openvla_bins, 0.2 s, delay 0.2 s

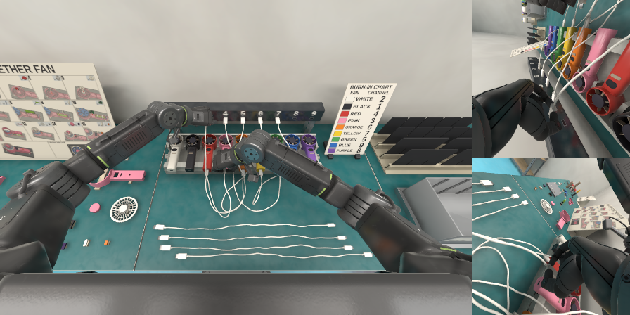R -41 46 660, 1 37 93, -100 -1 1, 2, tips 15 28 90, 16 48 92, 5 37 53, -8 36 47, -18 35 43. L -112 -136 714, -1 -15 99, -100 1 -1, 5, tips 15 -27 90, 16 -51 92, 5 -38 53, -8 -36 47, -18 -35 43. Base. Head 0 56. Camera 695, 0 -56 -83

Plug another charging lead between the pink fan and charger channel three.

128 128 128 128 128 127 0 127 123 132 127 132 131 128 128 128 128 128 127 128 128 128 128 128 128 128 128 128 0 128 134 131 127 122 132 128 128 128 128 128 128 128 128 127 128 128 128 128 128
